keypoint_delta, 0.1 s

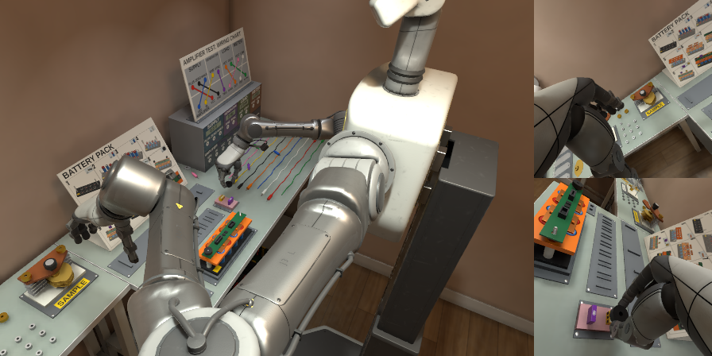R -92 919 1130, -1 100 2, -77 0 -64, 9, tips 16 34 134, 17 70 135, 7 48 68, -11 46 60. L -274 589 522, 0 100 0, 89 0 -46, 104, tips 9 10 133, 25 -112 135, 7 -113 135, -11 -113 131. Base. Camera 1013, 3 62 79, 100 -5 0

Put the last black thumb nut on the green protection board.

R513489461491500492510499499t501509498i501489497m500500500r500499500 L500500500 B500500500
